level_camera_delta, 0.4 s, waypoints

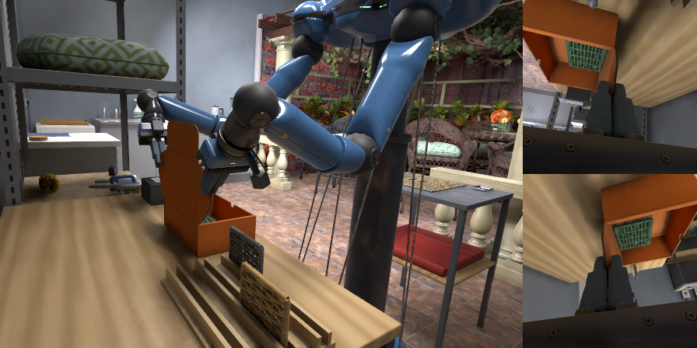R -282 167 918, 32 76 -57, 87 0 50, 6. L -101 165 648, -41 75 52, -79 0 -62, 6. Base. Camera 346, 1 20 98, 100 -5 0

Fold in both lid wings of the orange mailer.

R511500505500523500497 L508500509500477500497 B500500500
